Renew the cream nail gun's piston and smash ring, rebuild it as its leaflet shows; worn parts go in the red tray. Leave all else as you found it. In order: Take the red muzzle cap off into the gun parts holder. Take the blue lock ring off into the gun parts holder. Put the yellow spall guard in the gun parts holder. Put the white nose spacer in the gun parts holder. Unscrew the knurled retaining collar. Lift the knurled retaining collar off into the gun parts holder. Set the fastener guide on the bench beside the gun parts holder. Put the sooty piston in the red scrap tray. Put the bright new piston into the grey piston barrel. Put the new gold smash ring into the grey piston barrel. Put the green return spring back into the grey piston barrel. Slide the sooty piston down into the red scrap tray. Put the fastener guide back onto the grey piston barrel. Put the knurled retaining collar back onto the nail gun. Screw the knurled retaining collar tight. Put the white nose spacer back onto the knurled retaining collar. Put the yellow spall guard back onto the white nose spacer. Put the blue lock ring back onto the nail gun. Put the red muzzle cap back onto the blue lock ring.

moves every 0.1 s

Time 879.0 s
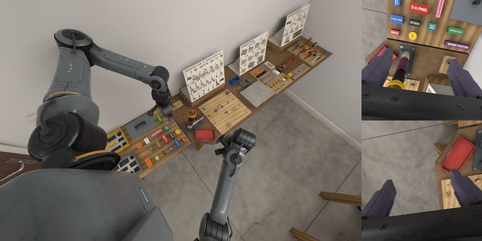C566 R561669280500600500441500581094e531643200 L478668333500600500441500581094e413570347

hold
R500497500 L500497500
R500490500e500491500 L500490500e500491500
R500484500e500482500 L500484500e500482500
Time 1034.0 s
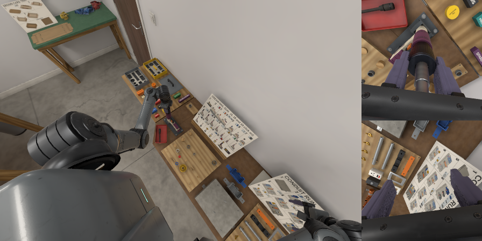C566 R630668205500600500521500598094e551642173 L475708364500600500536500593043e447647289

L500500500500553501500e499500502
L500500500500553500500e499500499
L500500500500553500500e499500500
L500500500500553500500e500500500
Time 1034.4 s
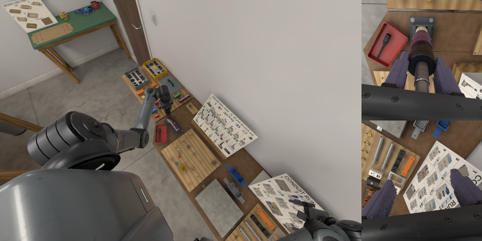C566 R630668205500600500521500598094e551642173 L475708364500600500593500537043e447647289

L500500500500553500500e500501499
L500499500500553500500e500501499
L500499500500553500500e500500501
L500500500500550500511e500500501
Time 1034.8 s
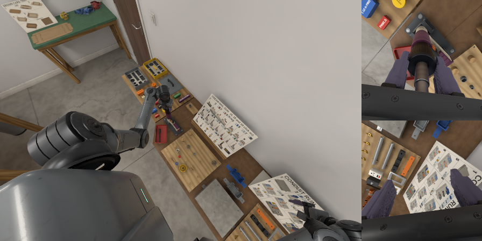C566 R630668205500600500521500598094e551642173 L475708364500600500595500468043e447647289

L500500500500531500500
hold
hold
L500500500500500500500
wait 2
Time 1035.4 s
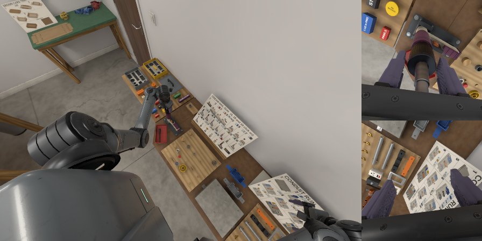C566 R630668205500600500521500598094e551642173 L475708364500600500582500443054e447647290

hold
L500500500500477500500
L500500500500454500500
L500500499500448500500
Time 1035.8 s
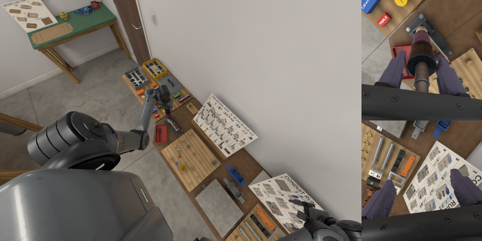C566 R630668205500600500521500598094e551642173 L475708364500600500599500484054e448648287

L500500499500447500500
L500500500500447500500
L500500500500447501500
L500500500500447501500
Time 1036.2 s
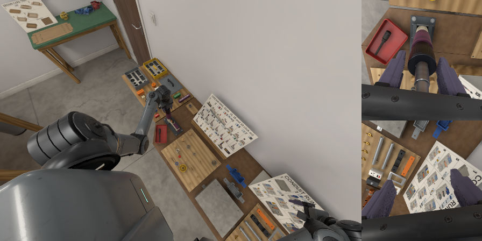C566 R630668205500600500521500598094e551642173 L475708364500600499579500562054e447649282

L500500500501447500500
L500500500501448500500
L500500500500448501500
L501500501500447500500
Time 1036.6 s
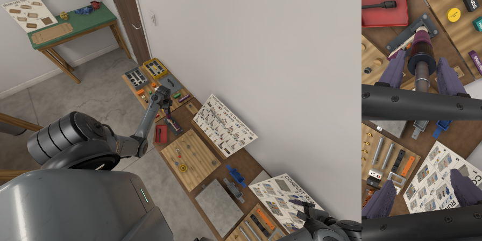C566 R630668205500600500521500598094e551642173 L475708364500600500519500598054e446650279

L500500500500447500500
L499500499500447500500
L500500500500447501500
L500500500500447501500
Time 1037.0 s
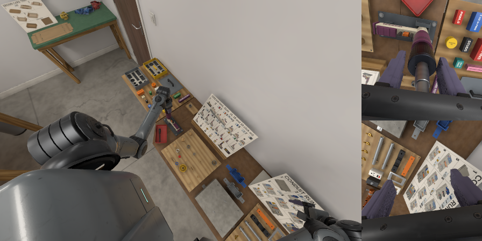C566 R630668205500600500521500598094e551642173 L475708364500600500433500575054e445650279

L500500500500447500500
L500500500500447500500
L500499501500448500500
L500499501500447500500
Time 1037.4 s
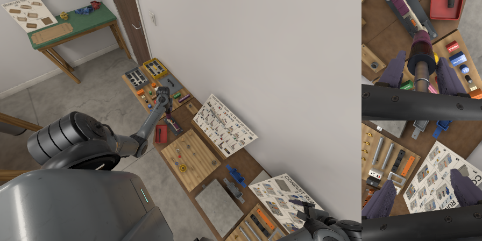C566 R630668205500600500521500598094e551642173 L475708364500600500400500502054e446650280

L500501500500447500500
L500501499500447500500
L500500500500447500500e505497512
L500499500500447501500
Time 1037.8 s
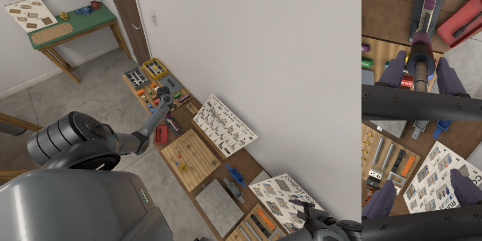C566 R630668205500600500521500598094e551642173 L475708364500600500430501428054e448649283

L500499501500447501500
L500500500500447500500
L500500500500448500500e507497508
L500500500500447500500e502499504
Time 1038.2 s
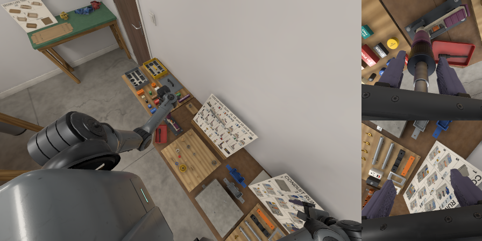C566 R630668205500600500521500598094e551642173 L475708364500600500504500400054e451647288

L499501500500447500500e499500500
L500500500500447500500e499500500
L500500500500447500500e500499501
L500500500500447500500e500500500
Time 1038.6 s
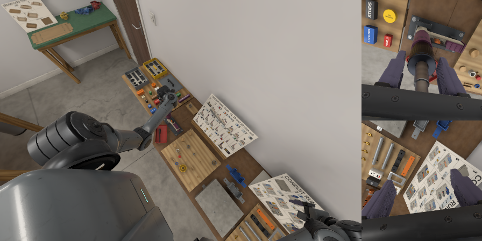C566 R630668205500600500521500598094e551642173 L475708364500600500576500435054e451647288

L500500500500447500500e500500500
L500500500500447500500e500500500
L500500500500450500500e501499501
L500500500500469500500
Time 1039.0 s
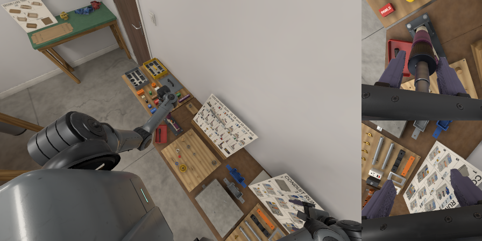C566 R630668205500600500521500598094e551642173 L475708364500600500600500499054e451647288

L500500500500490500500
hold
L500500500500500500480
hold
hold
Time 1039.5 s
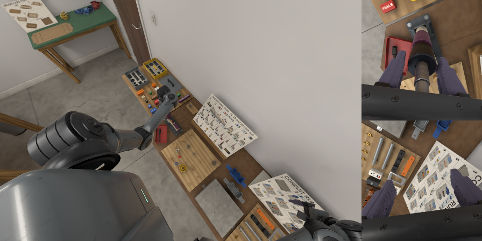C566 R630668205500600500521500598094e551642173 L475708364500600500600500508054e451647289

hold
hold
hold
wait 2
L500500500500523500500
